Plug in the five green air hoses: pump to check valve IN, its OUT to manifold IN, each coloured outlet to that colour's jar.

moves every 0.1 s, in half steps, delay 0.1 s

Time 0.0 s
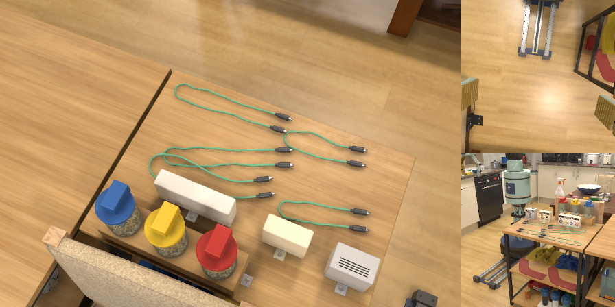C564 R677668314500600500409500541176e649496241

hold
B502500502
B506500509
B512500518
B518500528
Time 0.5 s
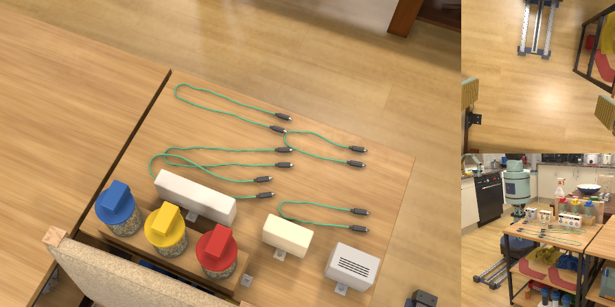C564 R675668317500600500408500540176e649495242

B524499537
B531498546
B537497553
B542496560
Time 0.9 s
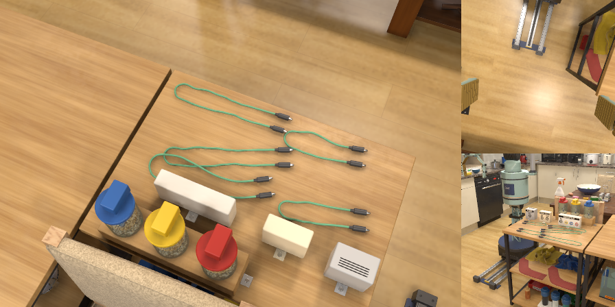C564 R661668332500600500404500529176e644495253

B547493567
B551490572
B554486577
B557482580
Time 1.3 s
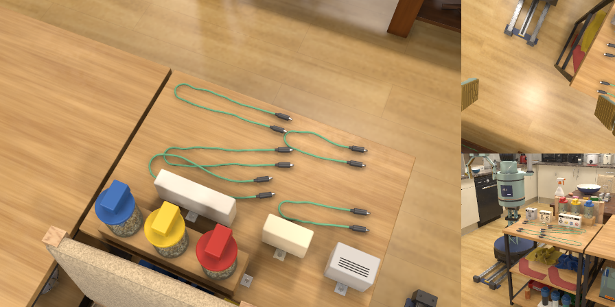C564 R636668355501600500400501510176e634496274

B558478583
B558474584
B557471585
B554468584
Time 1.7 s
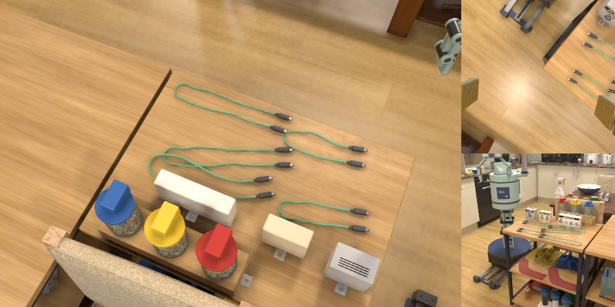C564 R605668376501600500401501485176e622496296

B551465583
B546464580
B542463576
B536463571
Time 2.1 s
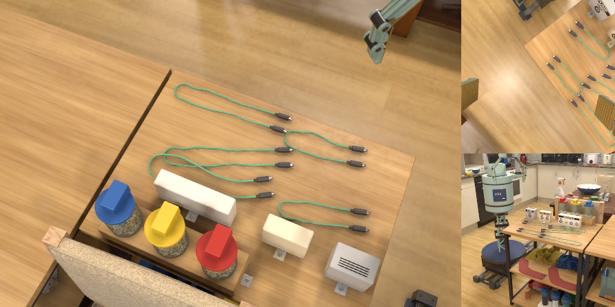C564 R576668386501600500407501462176e611496313

B531465565
B526469559
B521472551
B516476543
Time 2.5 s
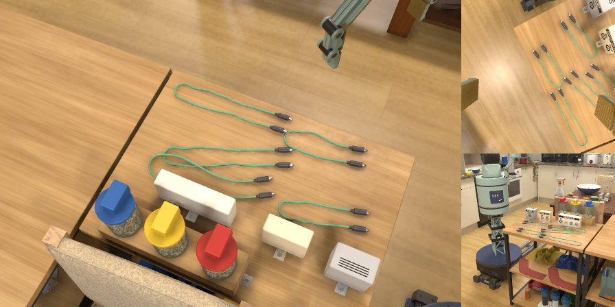C564 R557668387501600500416501446176e604496323

B512480535
B509485526
B506490517
hold
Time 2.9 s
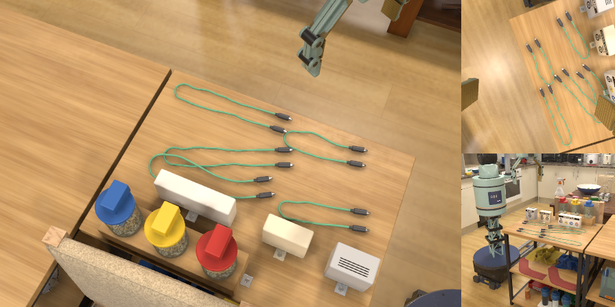C564 R548668385501600500421501438176e600496326

hold
hold
hold
hold
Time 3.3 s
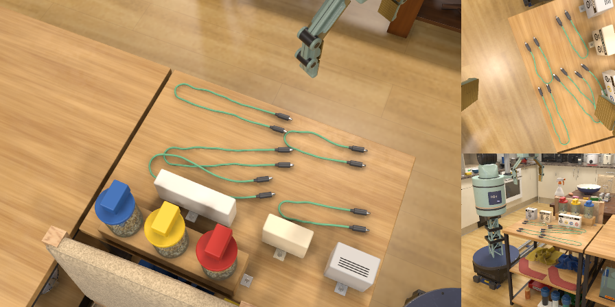C564 R548668385500600500422500438176e600496327

hold
R500516496493500494488
R502536490486500489476
R501556488479498481500
R504564485475498478467
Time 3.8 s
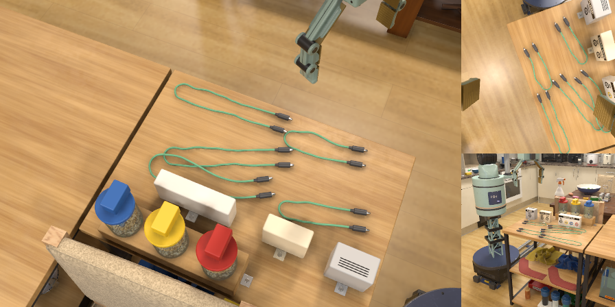C564 R548673384505600494422500438167e597498330

R504568483472498477500
R504568483472500477482
R504566483472500477500
R504568483472498477485
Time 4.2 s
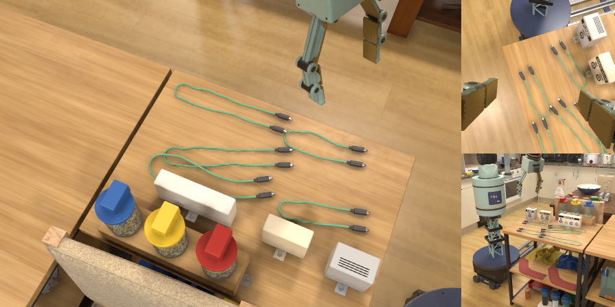C564 R549687380522594475423501437128e583514344

R504570483472498477500
R504568483473500479485
R504568483473500479500
R505566482473498479485
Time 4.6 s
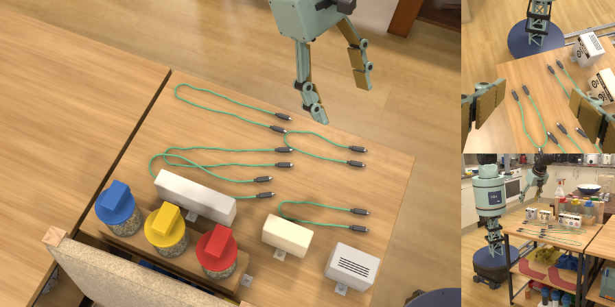C564 R550701377536583457423501436104e570535358

R504566483473498479500
R504560485476500480485
R503548488482500484500
R502532490487500490500
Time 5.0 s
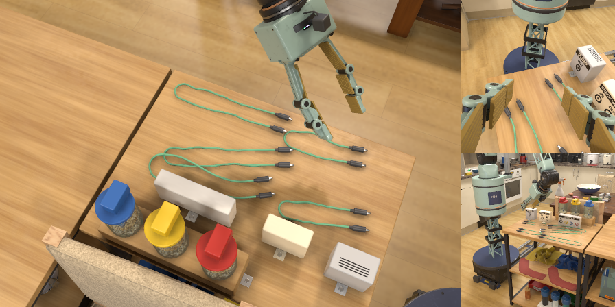C564 R550714374548567444424500435080e559559369

R502514495494500496500
hold
hold
hold
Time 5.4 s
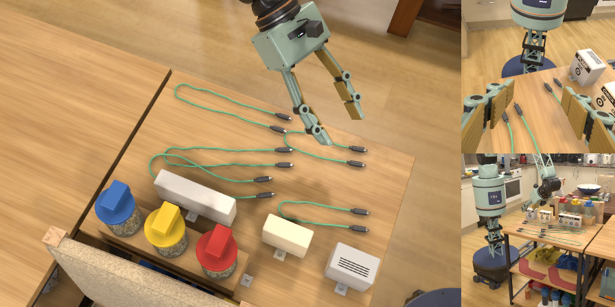C564 R551717373551563441424500435080e556568372

R500512485500490500476
R502524469500480500500
R502538451503472501500
R506542445503466501500
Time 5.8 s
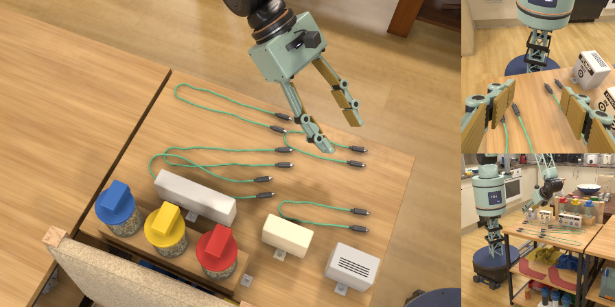C564 R551720368555563445430499429071e553569369

R504544439503464501500
R501544438503464501500
R506542438501464502500
R506542438502464504500
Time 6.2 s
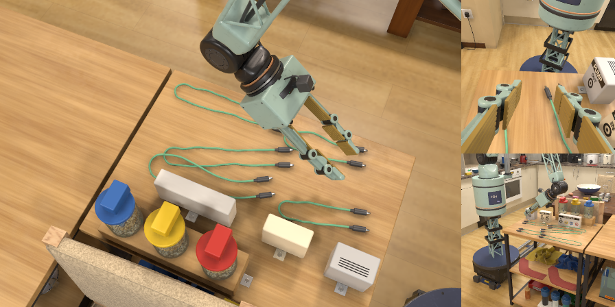C564 R552729356567564462450500413056e540571357

R505542443502466504500
R505538447502468504500
R502532460501476502500
R502522471501484502500
